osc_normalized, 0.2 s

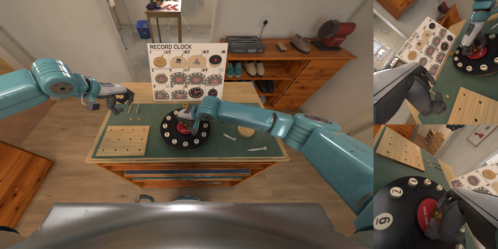R 471 5 36, 0 -1 -100, 68 73 -1, 16, tips 17 25 106, 17 69 108, 6 44 66. L 466 246 176, 0 0 -100, -87 49 0, 15, tips 17 -26 106, 17 -68 108, 6 -44 74. Base. Head 0 55. Camera 121 0 551, 57 0 -82, 0 -100 0

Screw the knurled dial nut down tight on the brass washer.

[0.000, 0.000, 0.000, -0.001, -0.002, 0.507, 0.67, 0.000, 0.000, 0.000, 0.000, 0.000, 0.000, 0.000, -0.001, 0.020, 0.000, 0.000, 0.000, 0.000, 0.000, 0.000, 0.68, 0.000, 0.000, 0.000, 0.000, 0.000, 0.000, 0.000, 0.000, 0.000, 0.000, 0.000, 0.000, 0.000, 0.000]
